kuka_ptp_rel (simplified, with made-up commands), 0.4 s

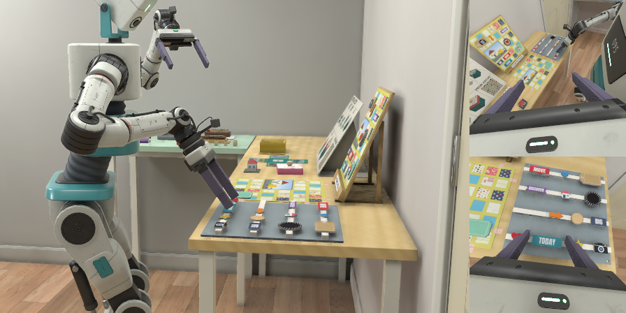R joints -30 65 7 142 26 -76 65, 373 -375 845, 55 -17 -82, -31 -95 0, 94. L joints 66 65 -12 131 -58 88 2, 316 153 1198, 27 -71 -65, -94 -33 -2, 128. Torso joints 352. Base. Camera 110 -1852 1236, 18 97 -18, 98 -18 0

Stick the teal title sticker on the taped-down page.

R: PTP_REL {A1 -0.18, A2 -0.45, A3 -0.61, A4 -0.27, A5 -0.87, A6 0.41, A7 -0.05}
